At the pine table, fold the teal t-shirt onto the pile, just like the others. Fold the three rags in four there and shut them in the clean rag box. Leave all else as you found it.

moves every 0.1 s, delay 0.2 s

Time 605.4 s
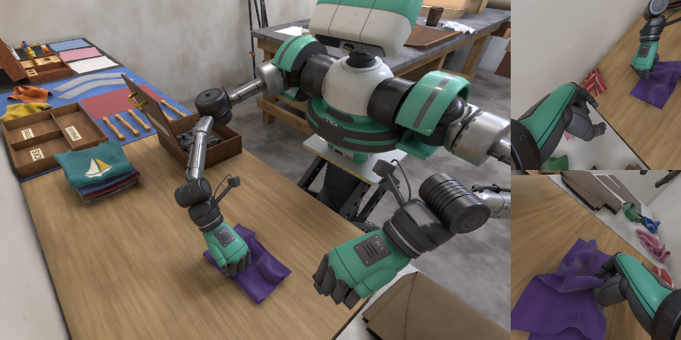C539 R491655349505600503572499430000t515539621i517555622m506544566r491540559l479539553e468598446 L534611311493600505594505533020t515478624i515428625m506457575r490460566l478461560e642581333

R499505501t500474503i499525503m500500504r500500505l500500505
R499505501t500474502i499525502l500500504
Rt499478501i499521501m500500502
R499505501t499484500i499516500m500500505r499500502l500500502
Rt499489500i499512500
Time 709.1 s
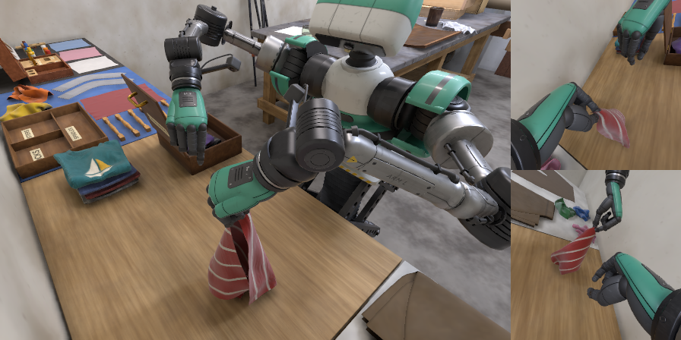C539 R471589371498599485518486403006t515532625i515562625m506544574r490540566l479539560e463551487 L494586331504597523600497496000t508454622i517450624m506455563r490457556l478458551e591575323

R499510501499512491500i499501500 L503490498490502502500
R499511501499512491500t500499500i499501500 L503490498490502502500
R498512501500512491500 L503491498489502501500
R498511500500512491500 L503491498489501502500
R499510500499511490500 L503491499490501502500
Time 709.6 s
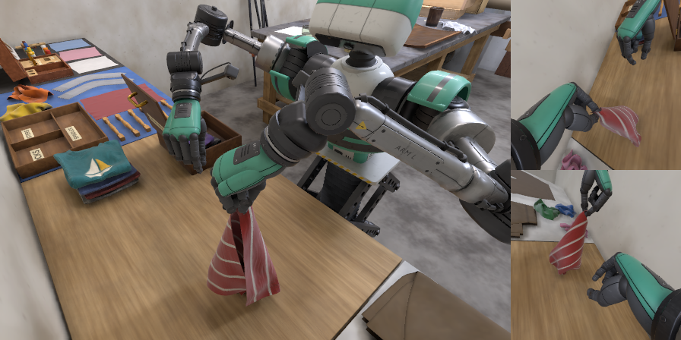C539 R470595372513598483493484401008t515530625i515563625m506544574r490540566l479539560e464551489 L495581329501600504600499494000t508454621i517450624m506455563r490457556l478458551e592572323

R499511501498510489500 L503492499491501502500
R499511500496509488500 L503492499491502501500
R499511500495508488500 L502492499491501501500
R500512499495507487500 L502493499491501501500
R500511498496507487500 L503493499492501501500
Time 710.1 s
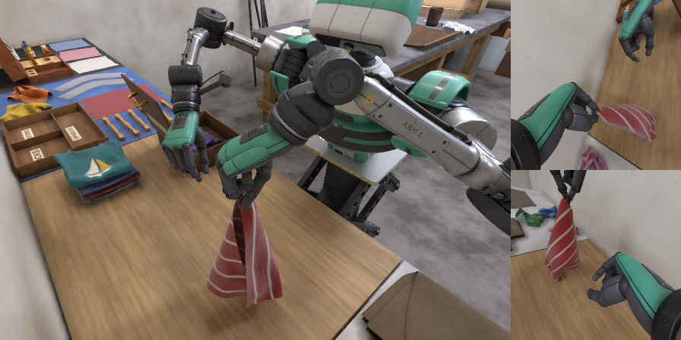C539 R470600372528593477472485405009t515530625i515564625m506544574r490540566l479539560e463554492 L497577327499599485600500491000t508454621i517450624m506455563r490457556l478458551e594569324

R501511497496508488500 L503493499492501501500
R501511497495508488500e499506503 L503493499491501501500
R502511496495507488500e499505502 L503494499491502501500
R502511496495507487500 L502493499491502501500e505495500
R502511495496508487500 L502494499492501501500
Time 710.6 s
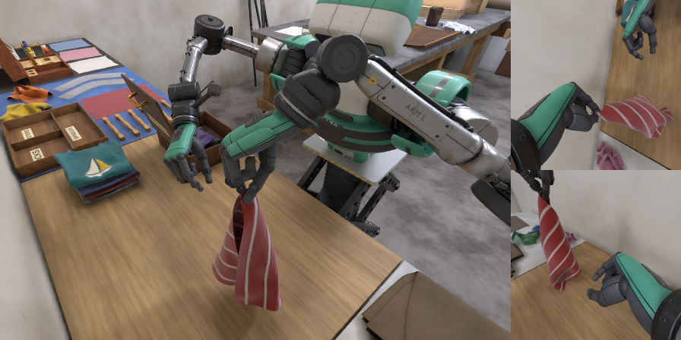C539 R471606370545582465456487411009t515530625i515564625m506544574r490540566l479539560e462559494 L498573326497595470599500490000t508454621i517450624m506455563r490457556l478458551e595567324

R502511495496508488500 L502493500492501502500
R503511494495508488500 L502494500491501502500
R503511494495508487500 L502495500491501501500
R503511494495508487500 L502495500492501501500
R503510494496507488500 L501495500492501501500
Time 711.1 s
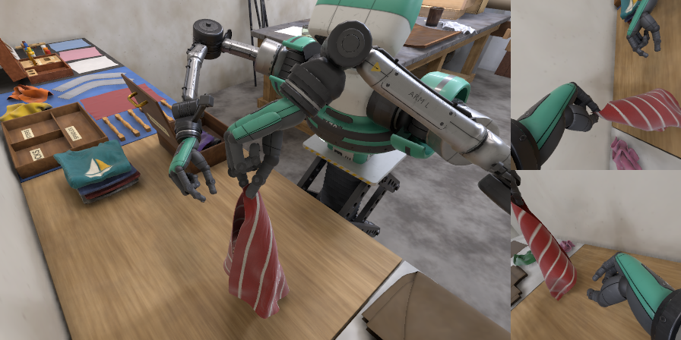C539 R472611367556569454443491418009t515530625i515564625m506544574r490540566l479539560e461562493 L499570325494590457599500487000t508454621i517450624m506455563r490457556l478458551e597565324

R504508494496506491500 L501496500493501501500
R503506495497505493500 L501498500495501501500
hold
R500501500 L501500500499500500500
R500500500500500500500
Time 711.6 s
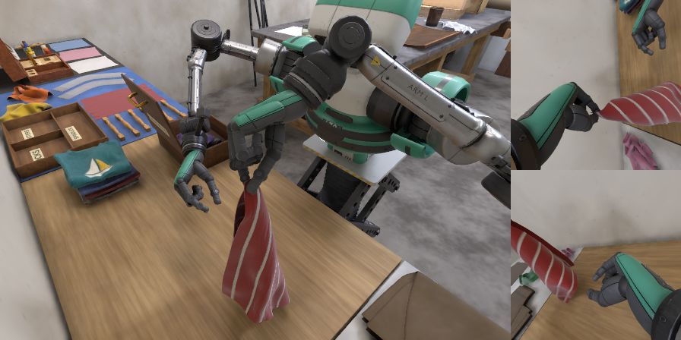C539 R475616363563551441432499427009t515530625i515564625m506544574r490540566l479539560e460562489 L499567325492582444599500485000t508454621i517450624m506455563r490457556l478458551e598564324

hold
R500499500 L500499500
hold
hold
hold
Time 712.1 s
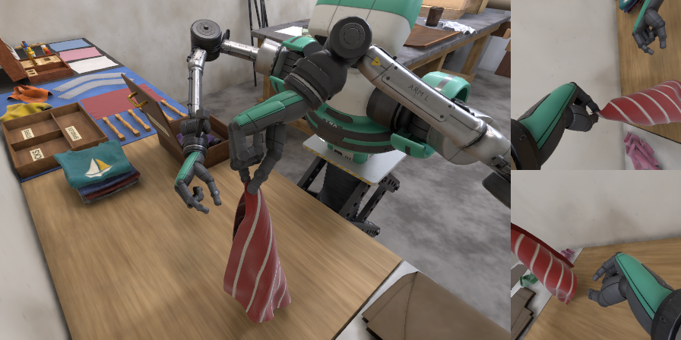C539 R475616363563550441431500427009t515530625i515564625m506544574r490540566l479539560e460562489 L499567324492582443599500485000t508454621i517450624m506455563r490457556l478458551e598564324

hold
hold
hold
hold
hold
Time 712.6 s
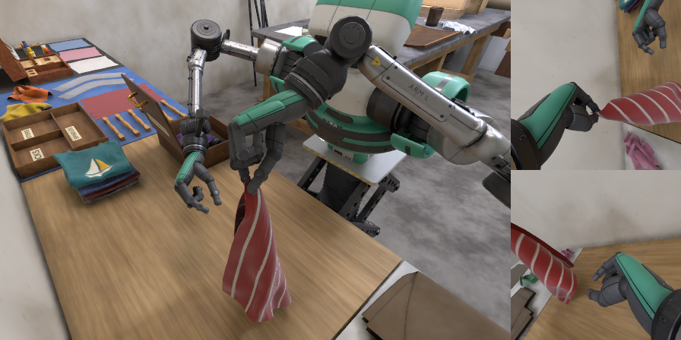C539 R475616363563550441431500427009t515530625i515564625m506544574r490540566l479539560e460562489 L499567324492582443599500485000t508454621i517450624m506455563r490457556l478458551e598564324

hold
hold
hold
hold
hold
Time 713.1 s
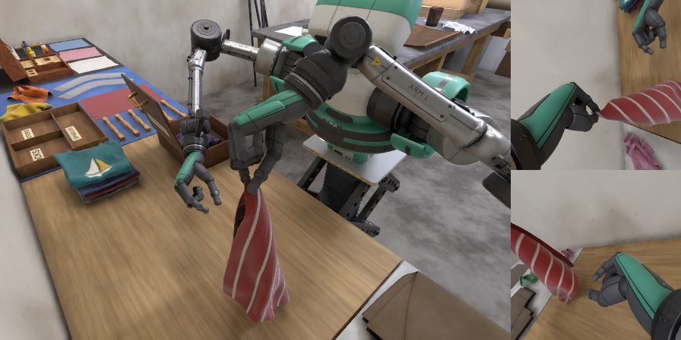C539 R475616363563550441431500427009t515530625i515564625m506544574r490540566l479539560e460562489 L499567324492582443599500485000t508454621i517450624m506455563r490457556l478458551e598564324

hold
hold
hold
hold
hold
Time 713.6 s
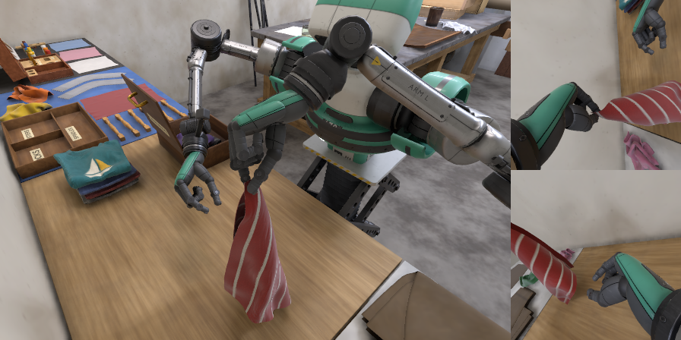C539 R475616363563550441431500427009t515530625i515564625m506544574r490540566l479539560e460562489 L499567324492582443599500485000t508454621i517450624m506455563r490457556l478458551e598564324

hold
R500500500500499500500 L501500500500503500500
R500499499500498500500 L502499501500506500500
R499499499500497499500 L503499501500510500500
R498499499500496500500 L504498502500513500500
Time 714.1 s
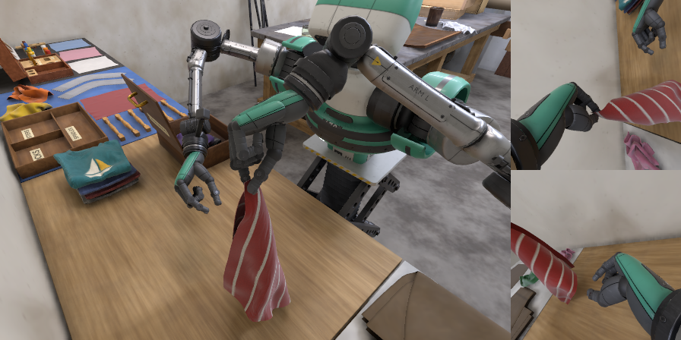C539 R475616363563550441432500427009t515530625i515564625m506544574r490540566l479539560e460563489 L499567324491582443599500484000t508454621i517450624m506455563r490457556l478458551e598564324

R496499499500497500500 L504499502500515500500
R497498499499497499500 L504499501500515500500
R498498498499496499500 L504499501500514500500
R498499498499496500500 L504499501500514500500e510504499
R498498498499496500500 L504498501501515500500e508501500
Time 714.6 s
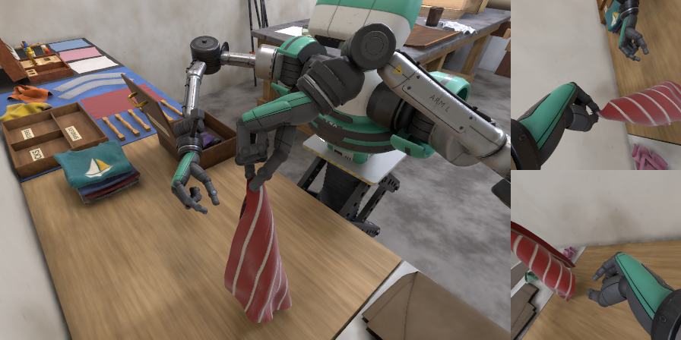C539 R474615362567550445436500423009t515530625i515564625m506544574r490540566l479539560e459575492 L501567325478582447592500462000t508454621i517450624m506455563r490457556l478458551e603567323

R498498498500496499500 L504498501501515500500e505502500
R498498498500496499500 L503499501500514500500
R498499498499496499500 L503500501500514500500
R497498498499496500500 L503499501501514500500
R497498498499496500500 L504499501500514500500
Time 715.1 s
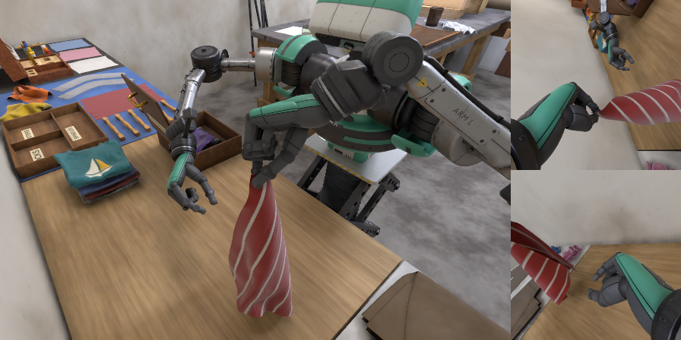C539 R473615361571548449442501419009t515530625i515564625m506544574r490540566l479539560e458581490 L502566326465582454579500439000t508454621i517450624m506455563r490457556l478458551e606569323

R498498498499496499500 L504499501500514500500
R498498498500497499500 L504498501500515500500
R498498497500497500500 L503498501500515499500
R498498497499496500500 L503499501500514499500
R498499497499496499500 L502500501500514500500
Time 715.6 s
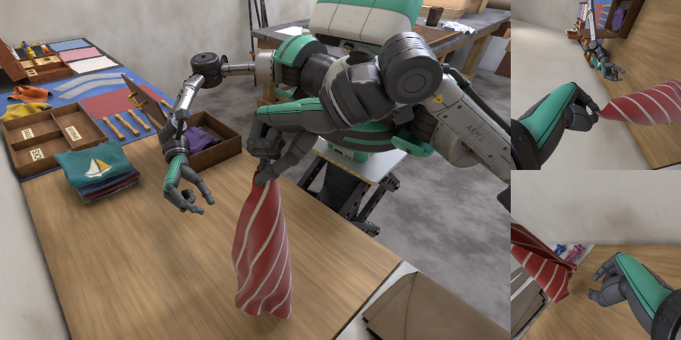C539 R471614360575547454448500415009t515530625i515564625m506544574r490540566l479539560e458585488 L503566327454582465560500420000t508454621i517451624m506455563r490457556l478458551e606572323

R498498497500496499500 L503499501500514500500
R498498497500497500500 L503498501500514500500
R499498496500497500500 L503499501500515500500
R499499496500496499500 L503499501500515499500
R498498496500496499500 L503499500500514499500
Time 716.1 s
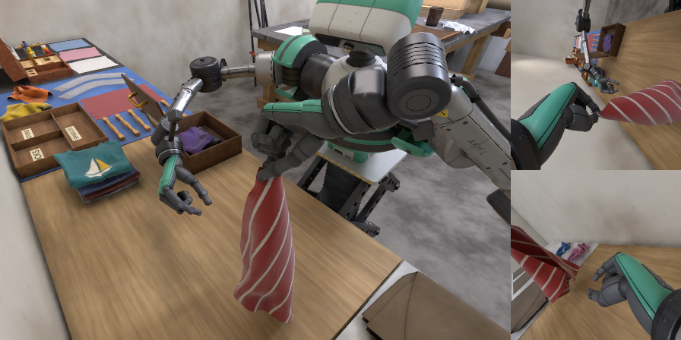C539 R470613359579546459454500411009t515530625i515564625m506544574r490540566l479539560e458587485 L504565328446582478537500407000t508454621i517451624m506455563r490457556l478458551e602573322

R499498495499496499500 L502499500500514500500e490497501
R499498495499497500500 L502499501500514500500
R499498495500497500500 L503498501500514500500
R499497494500497499500 L503498501500514499500
R499498494499496499500 L502499501500515499500
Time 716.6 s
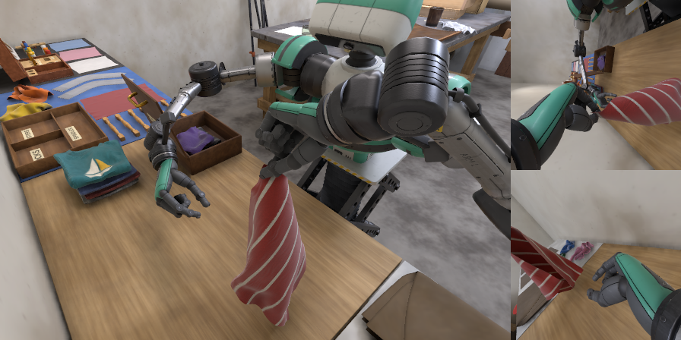C539 R470613357582545464459500409009t515530625i515564625m506544574r490540566l479539560e458589480 L505565329443582492513500401000t508454621i517451624m506455563r490457556l478458551e597573323

R500499494499496500500 L502499501500515500500
R499499494500497500500 L502499500500514500500
R499498494500497500500 L502498500500513500500
R500497495500497499500 L502498501500511500500
R500498497500498499500e501506493 L502499501500508500500
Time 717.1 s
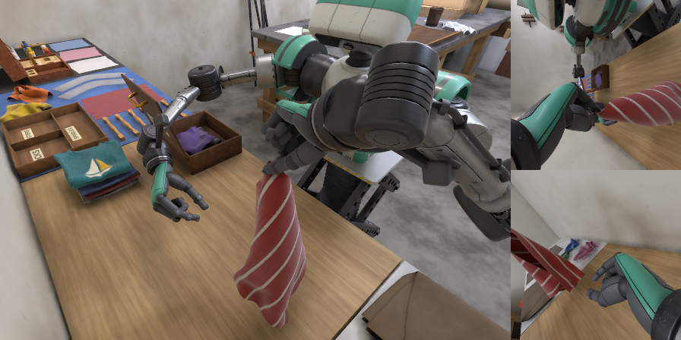C539 R470612353584544469466500406009t515530625i515564625m506544574r490540566l479539560e458590474 L507565330443582509484500401000t508454621i517451624m506455563r490457556l478458551e589572324

R500500498500499500500 L501500501499504499500
hold
hold
R500499501 L500499500500500500500
hold
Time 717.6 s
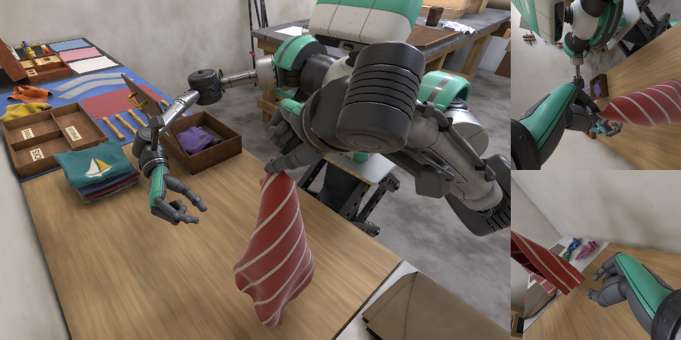C539 R470611352586544472469500405009t515530625i515564625m506544574r490540566l479539560e459592470 L507565331445582516472500404000t508454621i517451624m506455563r490457556l478458551e585571325

hold
hold
hold
hold
hold
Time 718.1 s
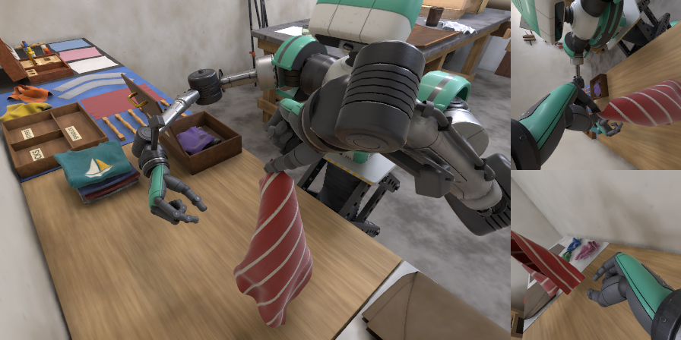C539 R469611352586544472469500405009t515530625i515564625m506544574r490540566l479539560e459592471 L507565331445582516472500404000t508454621i517451624m506455563r490457556l478458551e585571325

hold
hold
hold
hold
hold
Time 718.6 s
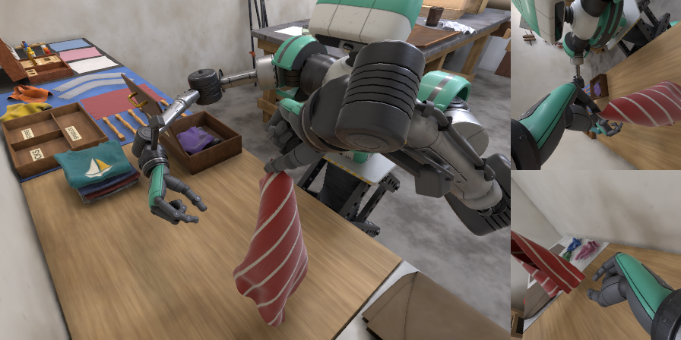C539 R469611352586544472469500405009t515530625i515564625m506544574r490540566l479539560e459592471 L507565331445582516472500404000t508454621i517451624m506455563r490457556l478458551e585571325

hold
hold
hold
hold
hold
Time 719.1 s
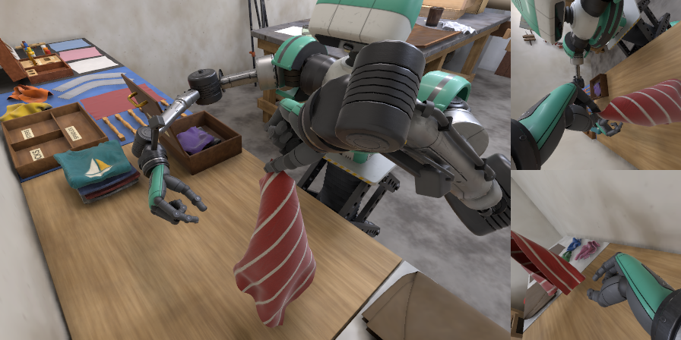C539 R469611352586544472469500405009t515530625i515564625m506544574r490540566l479539560e459592471 L507565331445582516472500404000t508454621i517451624m506455563r490457556l478458551e585571325

hold
hold
hold
hold
Ri500501500
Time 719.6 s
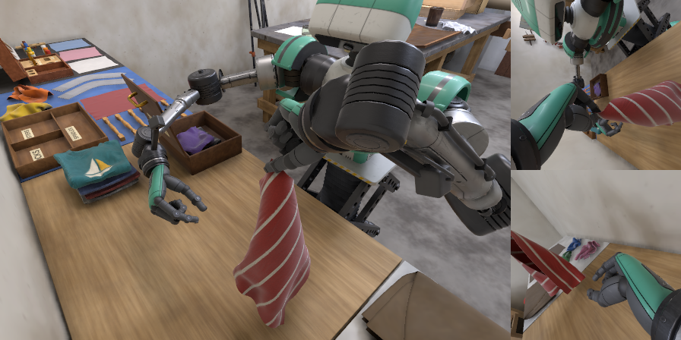C539 R470611352586544472469500405009t515530625i515564625m506544574r490540566l479539560e459592471 L507565331445582516472500404000t508454621i517451624m506455563r490457556l478458551e585571325

Rt500495501i500507502m500500504
Rt500483502i499520502m499502520
Rt500469500i505532500m498523541
Rt500466498i505530498m497551544
Rt500475496i506522496m501558526
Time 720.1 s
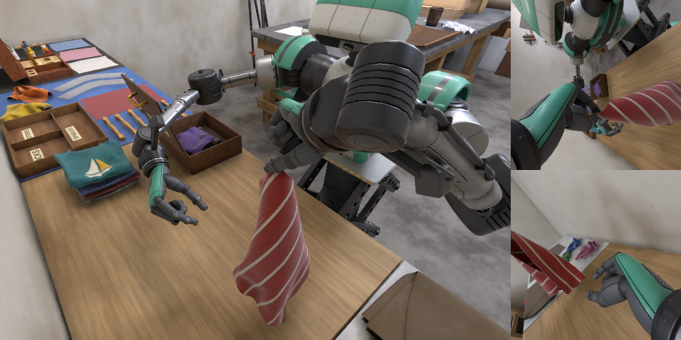C539 R470611352586544472469500405019t515523626i515573627m506543582r490540566l479539560e459592471 L507565331445582516472500404000t508454621i517451624m506455563r490457556l478458551e585571325

Ri505510497m502536506
Rm502516500
hold
hold
hold
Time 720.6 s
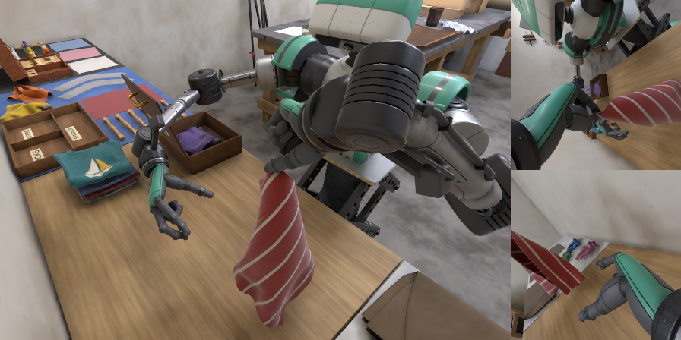C539 R470611352586544472469500405096t515489623i522602625m506602625r490540566l479539560e459592471 L507565331445582516472500404000t508454621i517451624m506455563r490457556l478458551e585571325

hold
hold
hold
hold
hold
